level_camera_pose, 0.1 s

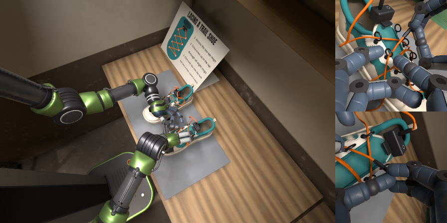R 97 661 183, 82 47 32, 53 -84 -14, 0, tips 0 -4 129, 12 4 131, -12 3 131. L 48 679 242, 75 39 -54, -46 -28 -84, 0, tips 0 11 145, 12 -18 146, -12 22 98. Base. Camera 800, 0 91 41, 100 0 0
R524665296582547532553416486000t500500500i500500500m500500500 L512670311575539446454472416000t500500500i500500500m500500500 B500500500

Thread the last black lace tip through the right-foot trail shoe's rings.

R524664295586536536544413480001t500503498i500496498m500497498 L512667308578536450456475414000
